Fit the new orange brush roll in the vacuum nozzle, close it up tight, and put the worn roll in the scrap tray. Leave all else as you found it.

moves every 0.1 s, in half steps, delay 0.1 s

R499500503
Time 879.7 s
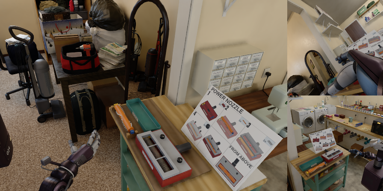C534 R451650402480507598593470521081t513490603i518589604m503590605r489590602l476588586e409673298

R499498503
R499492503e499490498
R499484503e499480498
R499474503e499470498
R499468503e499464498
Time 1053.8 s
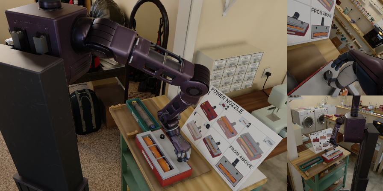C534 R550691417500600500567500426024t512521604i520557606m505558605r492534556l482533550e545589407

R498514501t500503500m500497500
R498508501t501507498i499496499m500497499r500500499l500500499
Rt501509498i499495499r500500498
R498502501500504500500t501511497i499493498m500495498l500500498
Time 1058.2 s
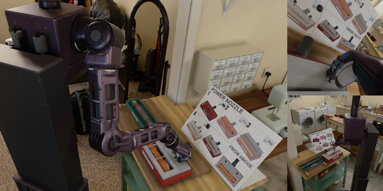C534 R550695417500600500600500497017t514524604i521554606m505552605r492536547l481535543e477628377

R499500503500454500500t499495500i500504500m500505500
R500500506502422499500t499494500i500506499m500507500r500500501l500499503
R499500509502396499500t499496500i499506499r500497503e629406419
R499500509502378499500i499503499r500498505l501499505
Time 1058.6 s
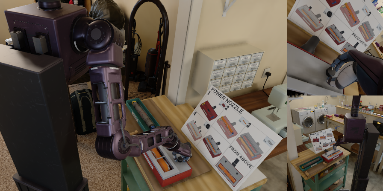C534 R550695417500600499597501525026t514519604i521559606m505558605r492536548l481534543e486621367

R497500508502374499500i499500500r500499503
R497500508503378501500r500500502
R497498508501376502500i500499501r500500502l500500501
R499496503500376500500l500500501
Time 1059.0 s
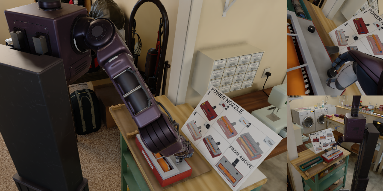C534 R550695418501600500549499587031t513517604i520561605m505561605r492534552l482533548e518599362

R503494497500376500500r500500502l500500501e582470594
R500494496499376503500r500500502l500500501
R498496494496374501500
R498496494496374501500
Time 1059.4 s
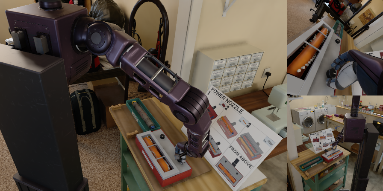C534 R550695418501600502469499595031t513517604i520561606m505561605r492534554l482533549e537592379

R497498497496376501500l501499501
R497498499496376501500
R498498501496376500500
R499498498496376500500
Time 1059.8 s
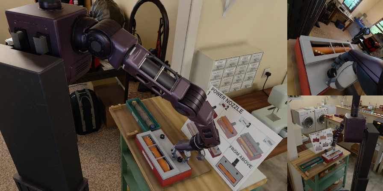C534 R550695418500600502409499541031t513517604i520561606m505561605r492534555l482533550e539597393

R499496498497374499500
R499496498497374499500
R500496500497376499500
R502498499497376499500
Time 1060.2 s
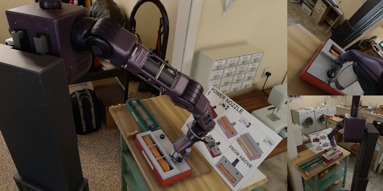C534 R550695418500600502408500461031t513517604i520561606m505561605r492534555l483532550e540599404

R502498499497374499500
R502498499497376497500
R500496500499378496500
R500496500499378498500e509482501
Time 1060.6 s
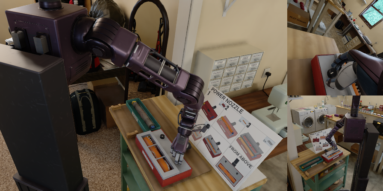C534 R550695418499600500467500405031t513517604i520561606m505561605r492534555l483532550e542596407

R500498500500378500500
R498500501500390500500
R498500501499408498500
R498498501499442498500
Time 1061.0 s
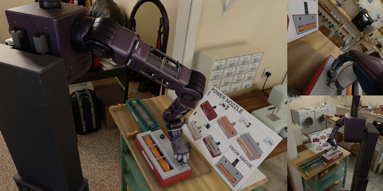C534 R550695418499600500546500411031t513517604i520561606m505561605r492534555l483532550e543593406

hold
hold
R498500501502500499500
hold
